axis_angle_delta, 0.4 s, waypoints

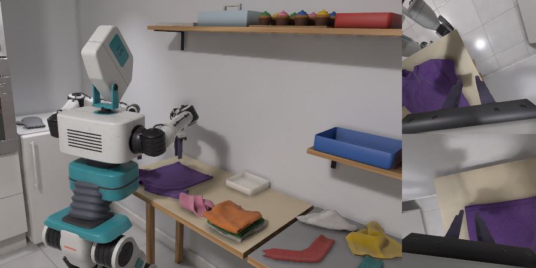R 628 -59 842, 12 3 -99, -63 -77 -10, 33. L 453 104 865, 3 -8 -100, 64 77 -4, 39. Base. Camera -1027 -890 1514, 89 37 -28, 40 -92 4

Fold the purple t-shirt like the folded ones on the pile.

right position: 0.2 0.7 -1.9; rotation: -0.33 0.08 0.94 18.5
left position: -5.8 -2.4 -2.6; rotation: 0.00 0.25 0.97 18.6
base: 0.0 0.0 0.0
